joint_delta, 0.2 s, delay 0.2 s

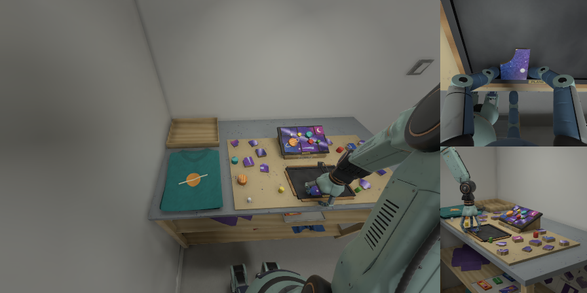R joints 37 25 121 12 27 72, 315 -253 35, 2 0 -100, -49 -87 -1, 54, tips 0 -37 147, 32 19 147, -27 16 146. Torso joints 270. Base. Camera 52 205 678, 68 -4 -74, -6 -100 0

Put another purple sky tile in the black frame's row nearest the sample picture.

R500495500498505502506t500498500i501500500m495503501 B500500500
